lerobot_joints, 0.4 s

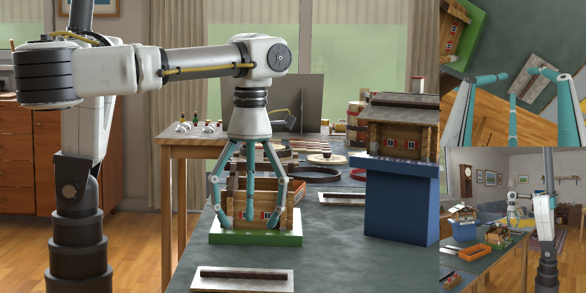R joints 104 86 -93 114 -88 94 -59, 418 -390 95, 0 0 -100, -3 -100 0, 59, tips 0 -20 200, 38 23 200, -38 22 200. Torso joints 253. Base. Camera 432 -1606 425, -5 99 -16, 100 6 1
{"j1.pos": 104.3, "j2.pos": 85.5, "j3.pos": -92.7, "j4.pos": 114.1, "j5.pos": -88.3, "j6.pos": 93.7, "j7.pos": -59.5, "grip.pos": 34, "thumb_x.pos": 0.0, "thumb_y.pos": -19.6, "thumb_z.pos": 199.5, "index_x.pos": 38.2, "index_y.pos": 22.5, "index_z.pos": 199.9, "middle_x.pos": -38.4, "middle_y.pos": 22.5, "middle_z.pos": 199.6, "t1.pos": 252.6, "forward.pos": 0.0, "left.pos": 0.0, "turn_left.pos": 0.0}

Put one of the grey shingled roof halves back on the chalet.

{"j1.pos": 99.3, "j2.pos": 91.8, "j3.pos": -94.5, "j4.pos": 108.3, "j5.pos": -91.4, "j6.pos": 87.6, "j7.pos": -71.1, "grip.pos": 34, "thumb_x.pos": 0.0, "thumb_y.pos": -20.3, "thumb_z.pos": 199.6, "index_x.pos": 38.2, "index_y.pos": 22.6, "index_z.pos": 199.9, "middle_x.pos": -38.3, "middle_y.pos": 22.5, "middle_z.pos": 199.6, "t1.pos": 252.6, "forward.pos": 0.0, "left.pos": 0.1, "turn_left.pos": 0.0}
